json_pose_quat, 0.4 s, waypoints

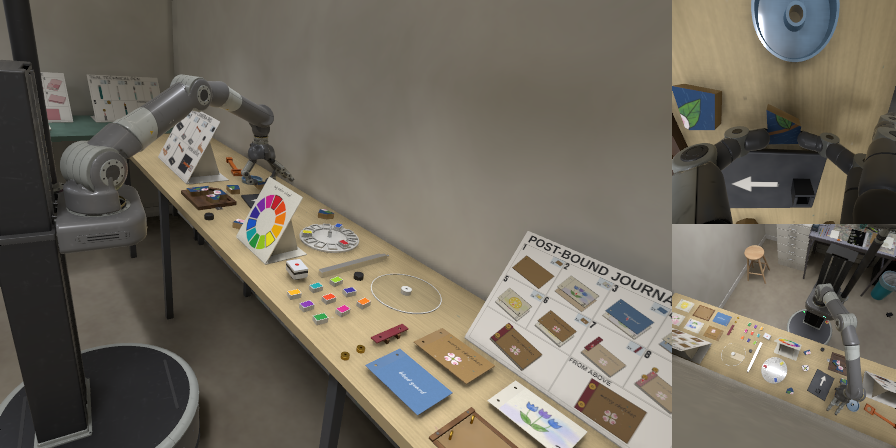R 675 421 41, 6 0 -100, 100 1 6, 33, tips 0 -30 158, 30 122 159, 0 27 160, -30 126 155. Base. Camera 49 -1183 625, 49 77 -40, 86 -49 12
{"arm": {"position": [0.675, 0.421, 0.041], "rotation": [0.021, 0.703, 0.711, 0.023], "gripper": 0.033, "thumb": [0.000, -0.030, 0.158], "index": [0.030, 0.122, 0.159], "middle": [0.000, 0.027, 0.160], "ring": [-0.030, 0.126, 0.155]}, "base": [0.000, 0.000, 0.000]}

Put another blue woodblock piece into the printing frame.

{"arm": {"position": [0.655, 0.411, 0.069], "rotation": [0.040, 0.632, 0.766, 0.111], "gripper": 0.018, "thumb": [0.000, -0.023, 0.156], "index": [0.030, 0.126, 0.155], "middle": [0.000, 0.015, 0.155]}}
